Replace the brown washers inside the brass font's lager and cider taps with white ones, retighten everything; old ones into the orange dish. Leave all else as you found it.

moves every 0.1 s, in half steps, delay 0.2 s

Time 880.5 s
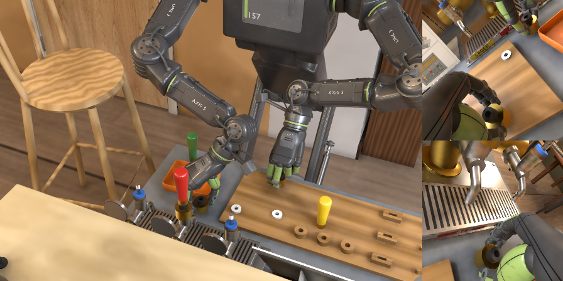C540 R493736473500600500406500467030t516524624i523568625m507569625r490543556l478542551e463664531 L541732491500600500542500591029t515476624i524432625m507431625r490457556l478458550e608650475

Rt501515496i499492498m499493498 Lt502484496i499507498m499508497
R498500502t500499500i500499500m500499500 Lt499500500i500500501m500501500
Rt500498500i500502500m500502500 Lt500502500i500498500m500498500
Rt500497500i500504500m501504500 Lt500504500i500496500m500496500
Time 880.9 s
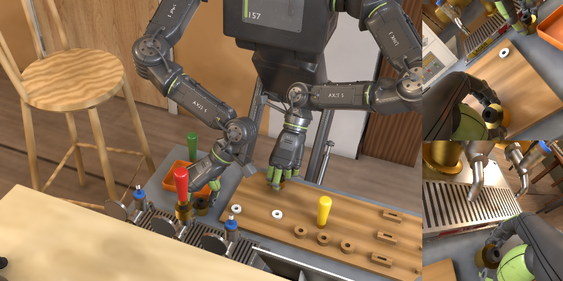C540 R493737473500600500406500467030t515524624i523569625m507569625r490543556l478542551e463665531 L541734491500600500542500591030t515476624i524432625m506431625r490457556l478458550e609652475

R500492502t500492500i500510500m500509500r500499502l500499501 L500492502t500509500i500490500m500491500r500501502l500501501
R500476502t500492500r501496504l501498505 L498478502r500504504l501502505
R500460502t500495500i500505500m499504500r500499505l500499504 L498460502t500504500i500495500m500496500r500501505l500501504
R498448502t500499500r500499503l501498504 L500446502r500501503l501502504
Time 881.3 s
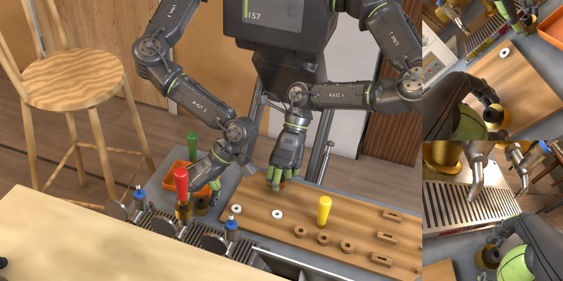C540 R493736473500600500406500467044t515517624i523576625m507576625r490542557l478541551e463665531 L541733491500600500542500591045t515484624i524424625m507424626r490458557l478459551e609652475

R500448502t500501500r500501504l501499504e488470495 L500448502t500499500r500499504l500501504e506466496
R500458504l501499504 L500460502r500499504l501501504
R498476504r500501503 L500476504r500499503l500500503
R498488502r500500502 Lr500500502
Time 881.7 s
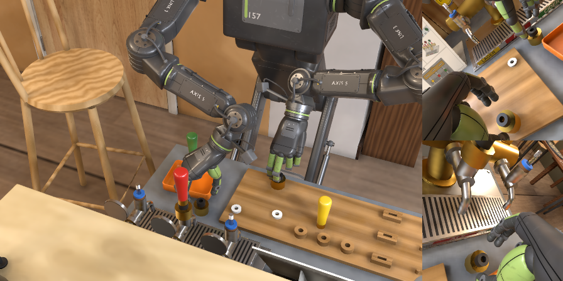C540 R493726473500600500406500467049t515515624i523579625m506579625r490541562l479539557e461660531 L541723491500600500542500591049t515485624i524422625m507421625r490459562l478461557e611646475

L498496502
R500498502r500499501 Lr500501501
Rr500499501
Lr500501501
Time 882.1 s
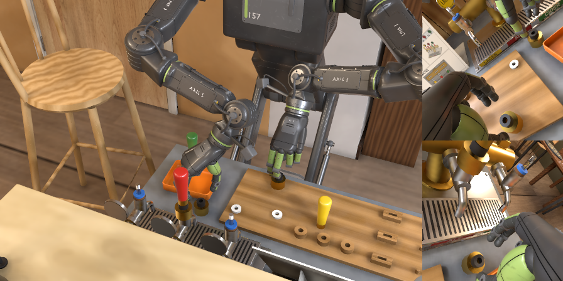C540 R493724473500600500406500467048t515515624i523579625m506579625r490541565l479539559e460658531 L541721491500600500542500591049t515485624i524422625m507421625r490459565l478461559e611645475

hold
L498500502
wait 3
Li499499500m500501500
Lt500506501i498492501m499511495
Lt500516501i495482501m498526480
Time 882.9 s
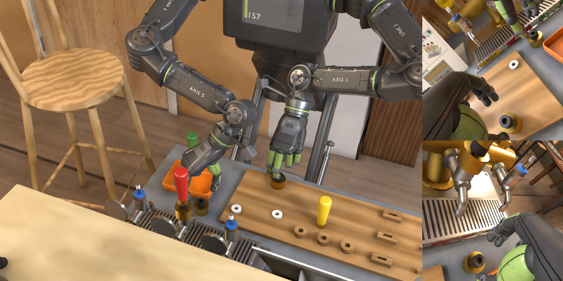C540 R493724473500600500406500467048t515515624i523579625m506579625r490540566l479539559e460659531 L541721491500600500542500591049t515485624i524422625m507422625r490460566l478461559e611645475

Lt500523499i494478499m499531461
Lt501520498i494482497m501521458
hold
Lt500505499
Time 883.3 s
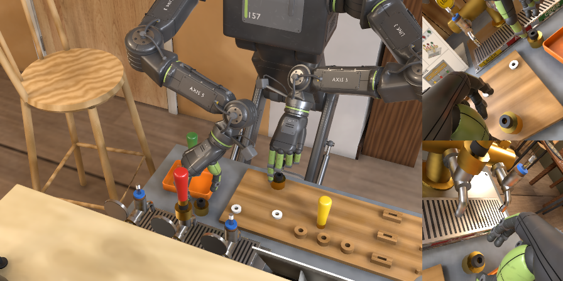C540 R493724473500600500406500467048t515515624i523579625m506579625r490540566l479539559e460659531 L541721491500600500542500591063t515504625i518400626m505453594r490460566l478461559e611645475

Lm500500496
hold
R496494500500498500500t500505500i500495500m500495500 Lt500488502i500511502
R492486498500492500500 Lt500486502
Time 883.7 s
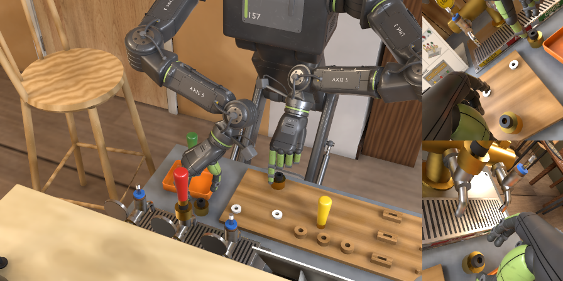C540 R493724473500600500406500467048t515515624i523579625m506579625r490540566l479539559e460659531 L541721491500600500542500591072t515513623i516394624m506456575r490460566l478461559e611645475

R484474493498484500500i500495500m500495500 Lt500486501i499513499
R475460489498474500500t500504500i500495500m500495500 Li499511492
R469452486500468498500 Li500512486
R467446484500466498500t500503500 Li501511484
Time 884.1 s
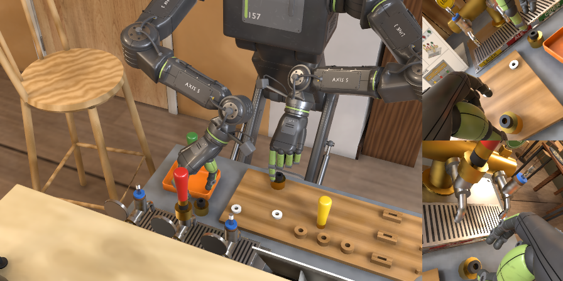C540 R490720471500600500409500458038t515520624i523573625m506573625r490540566l479539559e458656531 L541721491500600500542500591051t515499625i515409625m506456574r490460566l478461559e611645475

R467446482500464500500t500503500i500498500m500498500e459458522 Lt500501497i502510490
R467446482500464500500t500512498i500493499m500493498r500500498l500501498e461454522 Lt500496493i501510496
R465446484500464500500t500503499i500498499m500498499r499500500l500501500 Lt501489485i501505499
R467446484500464500500t499498500i500502500m500502500r500500501l500500501 Lt500489484i500503500
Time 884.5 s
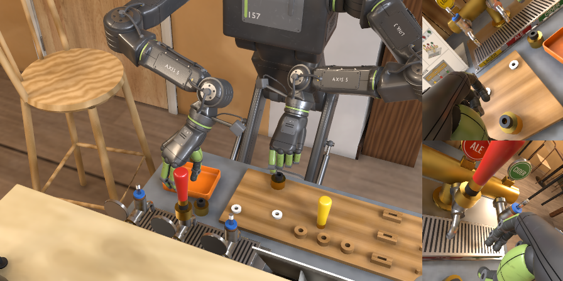C540 R483709467500600500423500436030t516524624i523569625m506569625r490540566l479539559e448648535 L541721491500600500542500591040t515495624i516425608m506456574r490460566l478461559e611645475

R467444482500464500500 Lt500491488i500501500
R467448484500464500500t500497501 Lt501491495
R465446482498464500500 Lt500498500i501505499m500500499r500500499
R465448482500464500500 Lt500499500i500501500m501500500r499500500
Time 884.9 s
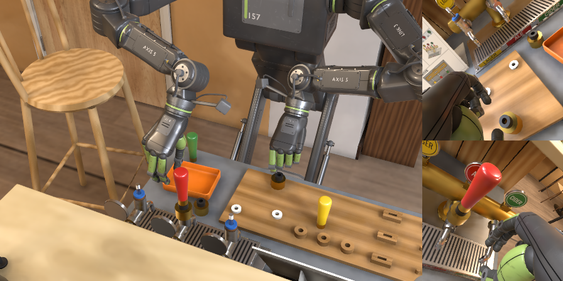C540 R476698463500600500444500417029t515525624i523569625m506569625r490540566l479539560e440640541 L541721491500600500542500591024t516482607i517429608m506456574r490460566l478461559e611645475

R465460482500464500500 Lt500498499i500499500m500500501
R463476480500464498500e485488519 Lt500498499i500501500m500500501
R461496480500466500500 Lt501497500i500499500
R461512480498468500500 Lr501500500
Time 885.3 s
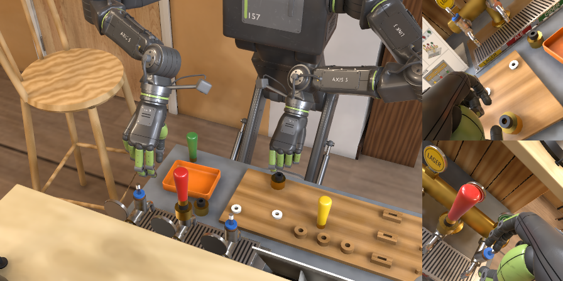C540 R468688458500600500468500405030t515524624i523570625m506569625r490540566l479539560e435636547 L541721491500600500542500591020t516478606i517431607m506456575r490460566l478461559e611645475

R469520484500476500500
R478514491500484500500
R490506496498490500500
R496500500
